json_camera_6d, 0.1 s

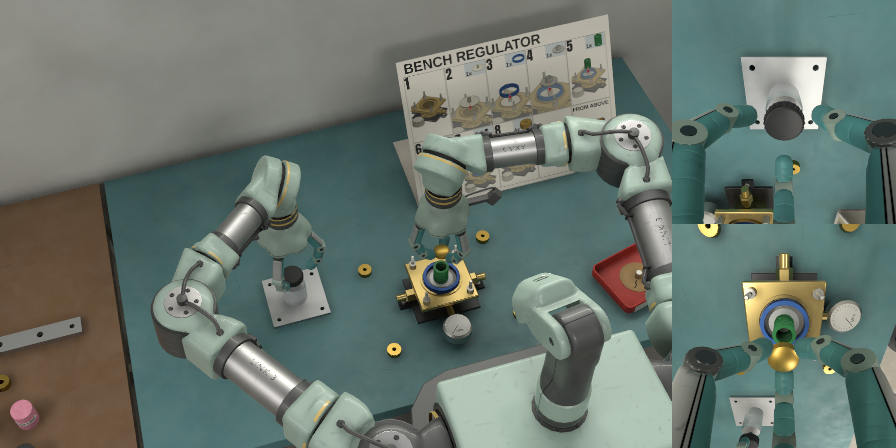R 185 45 1703, 7 61 79, -26 77 -58, 22, tips 0 -19 146, 16 9 146, -17 10 146. L -82 79 1754, 7 61 79, -70 -53 47, 55, tips 0 36 147, 30 -18 147, -31 -18 147. Base. Camera 1523, -7 -61 -79
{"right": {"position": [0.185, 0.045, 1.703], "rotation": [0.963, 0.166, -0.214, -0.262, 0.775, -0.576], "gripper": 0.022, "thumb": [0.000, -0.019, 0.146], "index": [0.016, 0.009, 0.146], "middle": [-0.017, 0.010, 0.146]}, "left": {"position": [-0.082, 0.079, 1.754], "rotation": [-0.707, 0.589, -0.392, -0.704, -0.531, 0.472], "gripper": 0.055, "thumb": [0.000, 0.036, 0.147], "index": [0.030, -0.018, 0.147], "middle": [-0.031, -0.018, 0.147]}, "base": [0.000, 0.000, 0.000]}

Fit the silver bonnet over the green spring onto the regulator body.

{"right": {"position": [0.186, 0.057, 1.718], "rotation": [0.962, 0.171, -0.214, -0.266, 0.774, -0.574], "gripper": 0.007, "thumb": [0.000, -0.007, 0.140], "index": [0.001, 0.000, 0.138], "middle": [-0.002, 0.000, 0.137]}, "left": {"position": [-0.080, 0.095, 1.774], "rotation": [-0.707, 0.589, -0.392, -0.703, -0.531, 0.472], "gripper": 0.055, "thumb": [0.000, 0.036, 0.147], "index": [0.031, -0.018, 0.147], "middle": [-0.031, -0.018, 0.147]}, "base": [0.000, 0.000, 0.000]}
